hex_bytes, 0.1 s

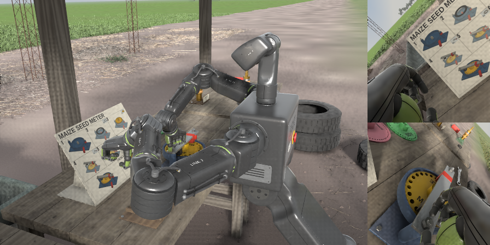R -59 615 1309, 2 100 8, 28 -9 96, 14, tips 17 27 107, 17 67 108, 7 43 70, -10 40 61, -21 40 56. L -238 513 990, -25 96 10, 83 26 -49, 15, tips 17 -26 106, 17 -69 108, 6 -43 74, -10 -40 66, -22 -39 60. Base. Camera 714, -1 35 94, 100 2 0

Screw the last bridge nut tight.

8068017FF7FF80E748DCC800800800800800800800800800800800800800800800800800800800800800D71800800800800800800800800800800800800800800800800800800
